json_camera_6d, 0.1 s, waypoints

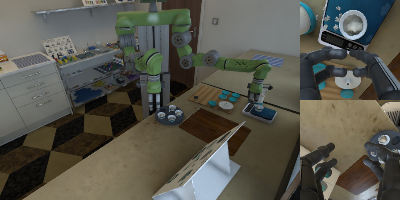R 25 24 933, 5 84 54, 3 -54 84, 57, tips 18 -37 146, 18 36 147, -18 36 147, -18 -36 147. L 685 15 1181, 5 84 54, -38 51 -77, 3, tips 2 6 149, 18 -13 115, -18 -13 115, -18 13 115. Base. Camera 759, -5 -84 -54
{"right": {"position": [0.025, 0.024, 0.933], "rotation": [-0.998, 0.023, 0.050, 0.030, -0.541, 0.841], "gripper": 0.057, "thumb": [0.018, -0.037, 0.146], "index": [0.018, 0.036, 0.147], "middle": [-0.018, 0.036, 0.147], "ring": [-0.018, -0.036, 0.147]}, "left": {"position": [0.685, 0.015, 1.181], "rotation": [0.926, 0.163, -0.341, -0.375, 0.512, -0.773], "gripper": 0.003, "thumb": [0.002, 0.006, 0.149], "index": [0.018, -0.013, 0.115], "middle": [-0.018, -0.013, 0.115], "ring": [-0.018, 0.013, 0.115]}, "base": [0.000, 0.000, 0.000]}

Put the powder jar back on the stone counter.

{"right": {"position": [0.025, 0.025, 0.933], "rotation": [-0.999, 0.023, 0.039, 0.020, -0.541, 0.841], "gripper": 0.057, "thumb": [0.018, -0.037, 0.146], "index": [0.018, 0.036, 0.147], "middle": [-0.018, 0.037, 0.147], "ring": [-0.018, -0.036, 0.147]}, "left": {"position": [0.686, 0.016, 1.181], "rotation": [0.928, 0.159, -0.336, -0.368, 0.518, -0.772], "gripper": 0.122, "thumb": [0.017, 0.070, 0.149], "index": [0.018, -0.071, 0.147], "middle": [-0.018, -0.071, 0.147], "ring": [-0.018, 0.070, 0.147]}, "base": [0.000, 0.000, 0.000]}
